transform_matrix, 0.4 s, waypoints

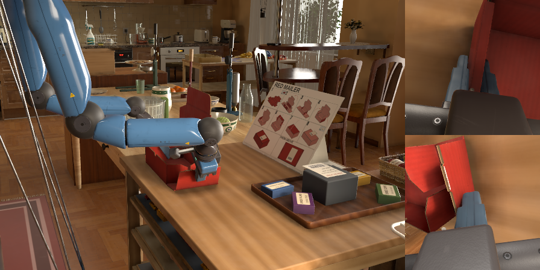R 493 -236 838, 19 57 -80, -7 -80 -59, 0. L 537 105 806, 54 -6 -84, -8 -100 2, 14. Base. Camera -94 -1328 1310, 46 85 -27, 88 -47 1
right matrix: 0.978 -0.072 0.194 0.493 -0.173 -0.801 0.573 -0.236 0.114 -0.594 -0.796 0.838; gripper: 0.000
left matrix: 0.836 -0.081 0.543 0.537 -0.058 -0.997 -0.059 0.105 0.546 0.018 -0.838 0.806; gripper: 0.014
base: 0.000 0.000 0.000

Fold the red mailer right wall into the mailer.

right matrix: 0.977 -0.068 0.200 0.494 -0.182 -0.747 0.639 -0.220 0.106 -0.661 -0.743 0.853; gripper: 0.040
left matrix: 0.836 -0.085 0.542 0.536 -0.072 -0.996 -0.045 0.102 0.544 -0.001 -0.839 0.806; gripper: 0.000
